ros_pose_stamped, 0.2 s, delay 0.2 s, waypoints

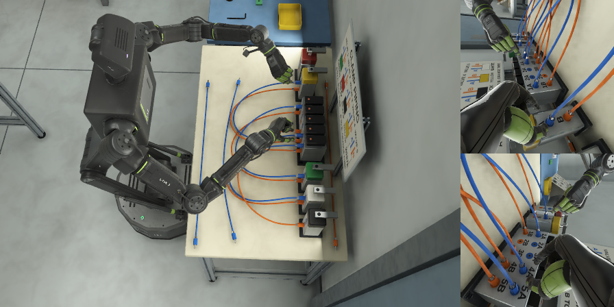R 636 -22 140, 79 3 -61, -4 100 1, 14, tips 15 27 124, 15 67 126, 7 44 70, -10 41 62, -22 40 56. L 635 249 137, 73 4 -68, -5 100 0, 14, tips 15 -26 124, 15 -67 125, 7 -43 71, -10 -41 62, -22 -40 55. Base. Camera 449 -786 1607, -3 42 -91, 100 4 -1
right_pose: {position: {x: 0.6364, y: -0.0218, z: 0.1396}, orientation: {x: -0.014, y: 0.897, z: 0.012, w: 0.442}}
right_gripper: {position: 0.0136}
right_thumb: {thumb_x: 0.0155, thumb_y: 0.0267, thumb_z: 0.1242}
right_index: {index_x: 0.0150, index_y: 0.0668, index_z: 0.1257}
right_middle: {middle_x: 0.0066, middle_y: 0.0437, middle_z: 0.0699}
right_ring: {ring_x: -0.0104, ring_y: 0.0410, ring_z: 0.0622}
right_little: {little_x: -0.0215, little_y: 0.0396, little_z: 0.0563}
left_pose: {position: {x: 0.6347, y: 0.2491, z: 0.1370}, orientation: {x: -0.022, y: 0.917, z: 0.012, w: 0.397}}
left_gripper: {position: 0.0138}
left_thumb: {thumb_x: 0.0153, thumb_y: -0.0262, thumb_z: 0.1242}
left_index: {index_x: 0.0152, index_y: -0.0671, index_z: 0.1255}
left_middle: {middle_x: 0.0067, middle_y: -0.0430, middle_z: 0.0706}
left_ring: {ring_x: -0.0096, ring_y: -0.0408, ring_z: 0.0623}
left_little: {little_x: -0.0220, little_y: -0.0404, little_z: 0.0552}
base: {forward: 0.0000, left: 0.0000, turn_left: 0.000}

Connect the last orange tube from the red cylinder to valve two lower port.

right_pose: {position: {x: 0.5754, y: -0.0952, z: 0.1489}, orientation: {x: 0.117, y: 0.890, z: -0.047, w: 0.439}}
right_gripper: {position: 0.0135}
right_thumb: {thumb_x: 0.0150, thumb_y: 0.0269, thumb_z: 0.1242}
right_index: {index_x: 0.0150, index_y: 0.0662, index_z: 0.1257}
right_middle: {middle_x: 0.0058, middle_y: 0.0437, middle_z: 0.0715}
right_ring: {ring_x: -0.0104, ring_y: 0.0413, ring_z: 0.0655}
right_little: {little_x: -0.0215, little_y: 0.0396, little_z: 0.0583}
left_pose: {position: {x: 0.5719, y: 0.2562, z: 0.1457}, orientation: {x: -0.137, y: 0.903, z: 0.064, w: 0.402}}
left_gripper: {position: 0.0132}
left_thumb: {thumb_x: 0.0152, thumb_y: -0.0266, thumb_z: 0.1242}
left_index: {index_x: 0.0151, index_y: -0.0664, index_z: 0.1255}
left_middle: {middle_x: 0.0057, middle_y: -0.0433, middle_z: 0.0734}
left_ring: {ring_x: -0.0096, ring_y: -0.0410, ring_z: 0.0658}
left_little: {little_x: -0.0210, little_y: -0.0394, little_z: 0.0592}
base: {forward: 0.0003, left: 0.0002, turn_left: 0.000}
